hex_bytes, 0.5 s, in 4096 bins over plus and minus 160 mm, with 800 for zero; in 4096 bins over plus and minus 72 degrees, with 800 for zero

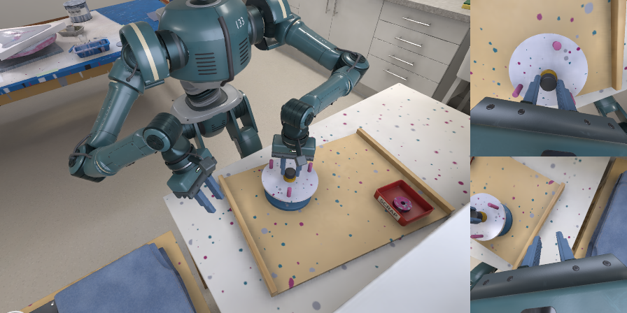R -83 525 366, 38 91 -17, -43 1 -90, 31. L 125 608 522, 0 100 0, -98 0 20, 31. Base. Camera 722, -5 72 70, 100 6 0

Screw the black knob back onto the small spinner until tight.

800800800800800800B8F8027FF8017FE803D43D08800800800
